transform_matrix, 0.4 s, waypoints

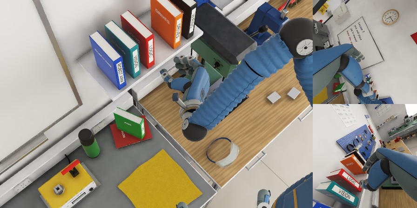R 606 -566 763, 63 -65 -42, -71 -70 0, 43, tips 26 40 198, 37 109 199, 7 109 199, -22 110 194. L 477 11 1104, 19 -98 -3, -97 -19 18, 154, tips 26 17 196, 37 -167 199, 7 -168 200, -22 -169 194. Camera 611 183 1942, 4 -45 -89, -100 -7 -1
right matrix: 0.297 -0.715 0.633 0.606 -0.301 -0.699 -0.648 -0.566 0.906 0.002 -0.423 0.763; gripper: 0.043; thumb: 0.026 0.040 0.198; index: 0.037 0.109 0.199; middle: 0.007 0.109 0.199; ring: -0.022 0.110 0.194
left matrix: 0.178 -0.965 0.191 0.477 0.009 -0.192 -0.981 0.011 0.984 0.176 -0.026 1.104; gripper: 0.154; thumb: 0.026 0.017 0.196; index: 0.037 -0.167 0.199; middle: 0.007 -0.168 0.200; ring: -0.022 -0.169 0.194

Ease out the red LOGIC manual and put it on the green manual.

right matrix: 0.295 -0.713 0.636 0.661 -0.296 -0.701 -0.648 -0.622 0.909 0.002 -0.418 0.762; middle: 0.007 0.108 0.199
left matrix: 0.177 -0.965 0.191 0.478 0.009 -0.192 -0.981 0.010 0.984 0.176 -0.026 1.104
